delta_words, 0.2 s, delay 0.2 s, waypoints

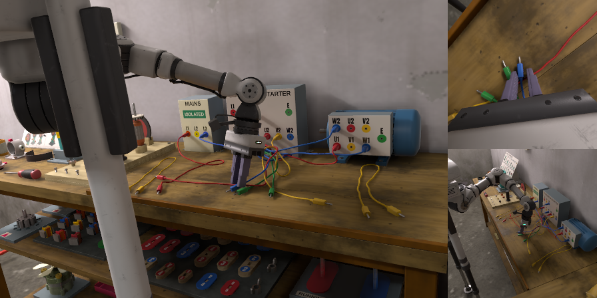R 2 322 870, -25 96 -15, -52 0 85, 20. Base. Camera 343, -3 26 96, 99 11 0

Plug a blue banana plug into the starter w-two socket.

R right 0 close 20 B500500500
